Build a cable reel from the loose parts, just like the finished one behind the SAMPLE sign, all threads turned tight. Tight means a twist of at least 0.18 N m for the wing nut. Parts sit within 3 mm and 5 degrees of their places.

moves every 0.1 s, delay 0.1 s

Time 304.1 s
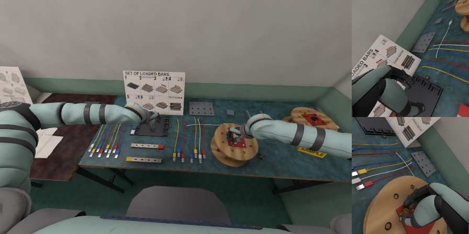C550 R571629323501597474494526596017t512525605i520554605m506555606e629558267 L474619342500600500461500408040t513487605i520435605m506434605e395557300 E503549

R501499500501551499500
R502499500500542499500m500495498
R501499499500525499500t503501499
R500499498500509499500
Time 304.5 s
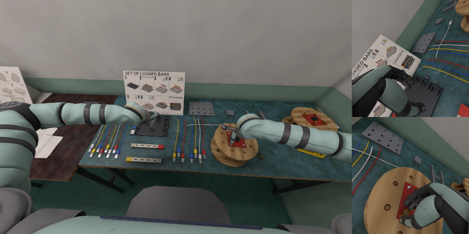C550 R571629324485597480557525578018t510523605i520554605m506554605e625562273 L474619342500600500461500408040t513487605i520435605m506434605e395557300 E503549

R500499498t505503499
Rt505504500m499496499
Rt506504500
Rt506505500m498496499
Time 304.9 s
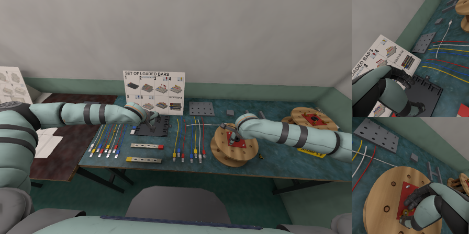C550 R571629324485597481560525576018t510523604i520554605m506554605e624563274 L474619342500600500461500408040t513487605i520435605m506434605e395557300 E503549

hold
Rt506505499
Rt506505499
Rt506506499
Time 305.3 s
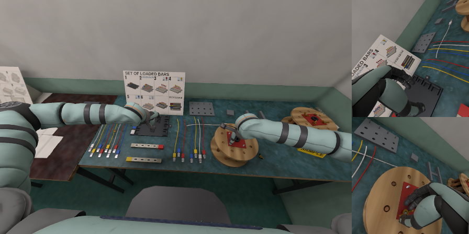C550 R571629324485597481560525576018t511523605i520554605m505554605e624563274 L474619342500600500461500408040t513487605i520435605m506434605e395557300 E503549

R500499499t506504499i500501500m499497498
R500493499t506500499i500505500m499501498
R500485499t506500499m500502498
R500471499500499500500t505499499m500502498
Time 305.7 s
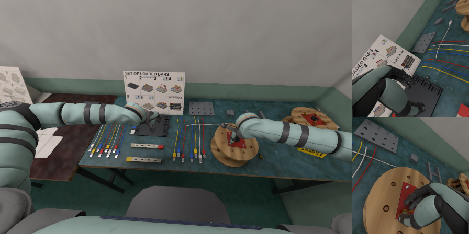C550 R571628324485597480560525576019t515524604i520556605m504556605e624562274 L474619342500600500461500408040t513487605i520435605m506434605e395557300 E503549

R501457498500497500500t498497500m500502499
R503460496501490499500t496497500m501503501
R505472495501482499500t495497501m501502502
R507486494502475499500
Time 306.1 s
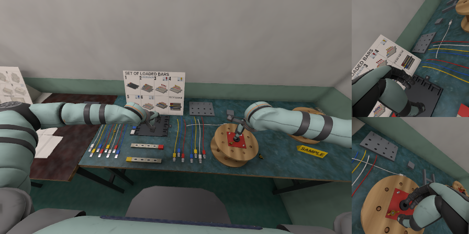C550 R572614323487597480554524580023t516522604i520559605m505557604e627553272 L474619342500600500461500408040t513487605i520435605m506434605e395557300 E503549

R510498493503470499500
R511504492503468499500
R511504491503467500500
R511504491503466500500
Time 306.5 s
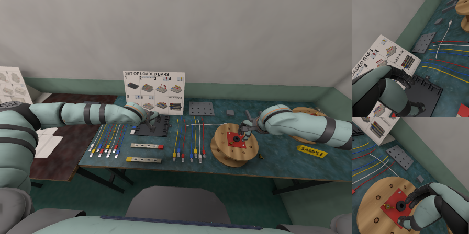C550 R577612320498598481510519598026t513520605i520559605m505559605e632549261 L474619342500600500461500408040t513487605i520435605m506434605e395557300 E503549

R511505491504466500500
R511504491504467501500
R511504491503467502500
R510504491502467502500
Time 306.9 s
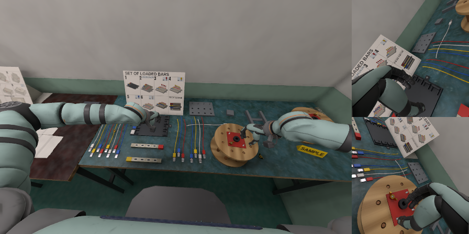C550 R582615317505599487461514591026t513520605i520559605m505559605e635543251 L474619342500600500461500408040t513487605i520435605m506434605e395557300 E503549

R511505491502467502500
R512504491503466502500
R511504491503466503500
R511504492502466503500
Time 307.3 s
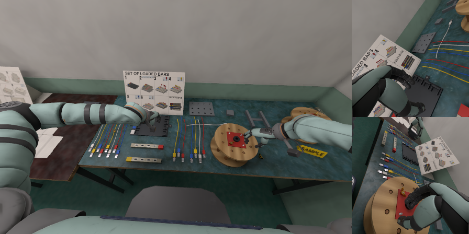C550 R588617314507600494421509561026t513520605i520559605m505559605e635540246 L474619342500600500461500408040t513487605i520435605m506434605e395557300 E503549

R511504492502466503500
R511504491502466503500
R511504491501467503500
R509505492500470503500
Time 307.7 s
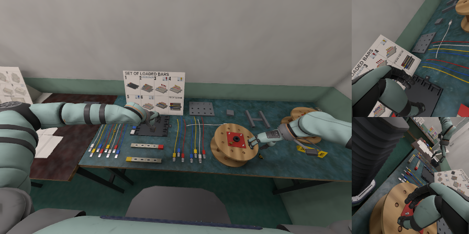C550 R593620311503600500401503515026t513520605i520559605m505559605e635544247 L474619342500600500461500408040t513487605i520435605m506434605e395557300 E503549

R508505493500475503500e498511512
R505506495500483501500
R502508497499492500500
R500505499500497500500
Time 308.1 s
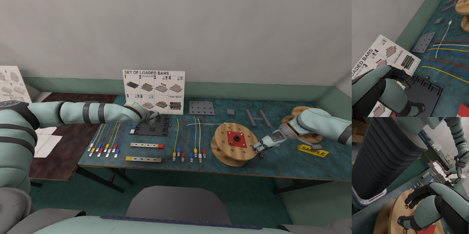C550 R596622308500600500401500483026t513520605i520559605m505559605e635548251 L474618342500600500461500408040t513487605i520435605m506434605e395556300 E503549

hold
hold
hold
hold
B502494500
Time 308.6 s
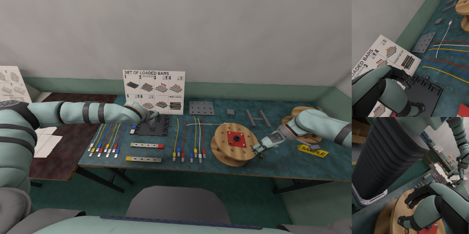C550 R596623308500600500402500481026t513520605i520559605m505559605e635549252 L474618342500600500461500408040t513487605i520435605m506434605e395556300 E503549

B507482500
B512468501
B515458501
B516455501
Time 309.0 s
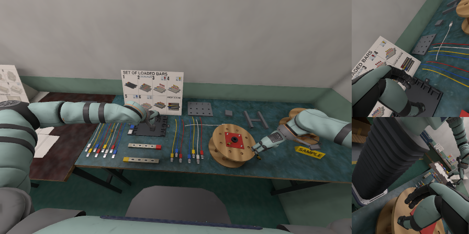C549 R598622309501600500402501482026t513520605i520559605m505559605e639550253 L476618342501600500461501408040t513487605i520435605m506434605e399556301 E503549

B514460501
B510472501
B504488500
R487492495500500498500
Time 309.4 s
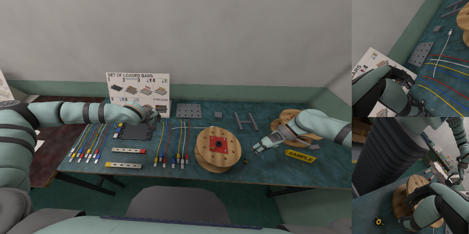C550 R594625308498600500402498482026t513520605i520559605m505559605e630549250 L472618341499600500461499408040t513487605i520435605m506434605e390556298 E503549

hold
hold
hold
hold
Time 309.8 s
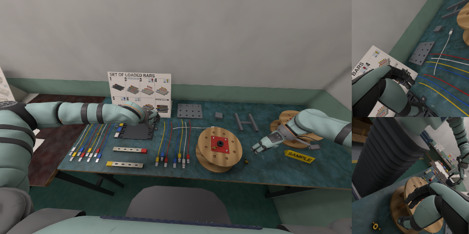C550 R597622308501600500402501482026t513520605i520559605m505559605e637549252 L474618342501600501461501408040t513487605i520435605m506434605e397556300 E503549

hold
hold
hold
hold
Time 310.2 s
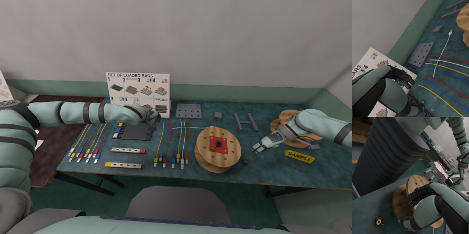C550 R596624308500600499402499482026t513520605i520559605m505559605e633549251 L474618342500600500461500408040t513487605i520435605m506434605e393556299 E503549

R497503499
R500513500
R501525500 L502499500
R500535499
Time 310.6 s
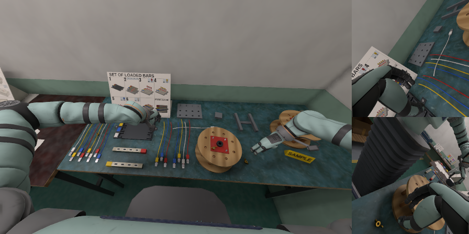C550 R597626308500600500402500482026t513520605i520559605m505559605e635551252 L474618342500600500461500408040t513487605i520435605m506434605e395556300 E503549

R499539499
R498536499
R497527498501500499500
R498515499
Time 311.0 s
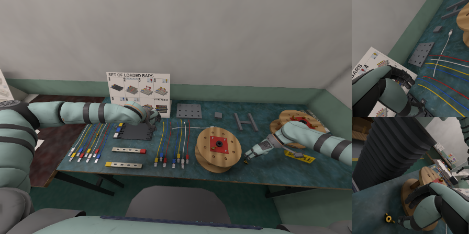C550 R596643308500600499402499481026t513520605i520559605m505559605e632562255 L474618342500600500461500408040t513487605i520435605m506434605e394556300 E503549

R499506499
hold
hold
hold
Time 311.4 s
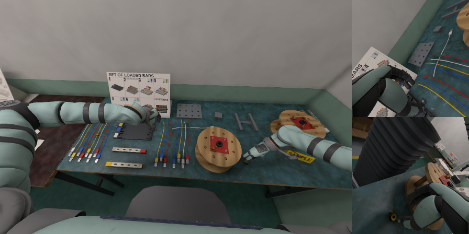C550 R596647308500600500402500482026t513520605i520559605m505559605e631566255 L474618342500600500461500408040t513487605i520435605m506434605e395556300 E503549

hold
R501504499
R502511499500499500500
R502516500
R502518500501499500500
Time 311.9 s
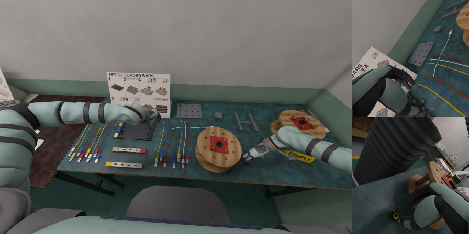C550 R596650308500600500402500481026t513520605i520559605m505559605e631567256 L474618342500600500461500408040t513487605i520435605m506434605e395556300 E503549

R501516499
R499512499
R499506499
hold
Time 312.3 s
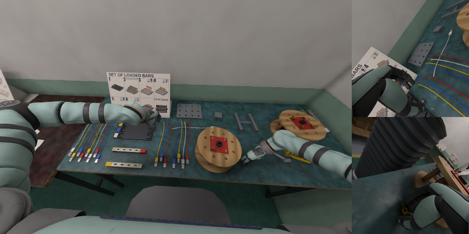C550 R597657308500600500402500480026t513520605i520559605m505559605e628573257 L474618342500600500461500408040t513487605i520435605m506434605e395556300 E503549

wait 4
R500498499
hold
hold
hold
Rt500506500i500496500m500495500
hold
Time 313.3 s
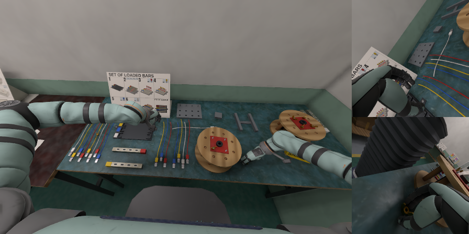C550 R597658308500600501402500480026t513520605i520559605m505559605e628573257 L474618342500600500461500408040t513487605i520435605m506434605e395556300 E503549

Rt500506500i500495500m500495500
Rt500505500i500495500m500495500
Rt500505500i500495500m500495500
Rt500505500i500495500m500495500
